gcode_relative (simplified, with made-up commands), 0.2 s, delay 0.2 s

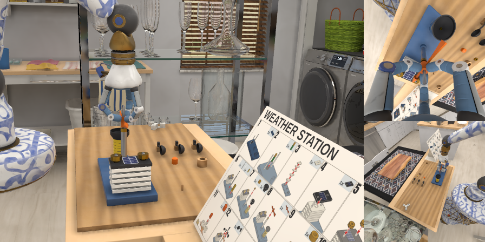R 410 -129 1055, 1 3 -100, 100 7 1, 11, tips 0 -14 132, 12 6 132, -11 6 132. Base. Camera 281 -1132 1336, 26 93 -27, 96 -26 3

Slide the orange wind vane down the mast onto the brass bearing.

G91 G1 X0.0 Y0.0 Z0.0 A0.0 B0.0 C0.0 S0.0
M100 (thumb) 0.0 -2.8 1.8
M100 (index) 2.9 1.5 2.0
M100 (middle) -2.7 1.5 2.7
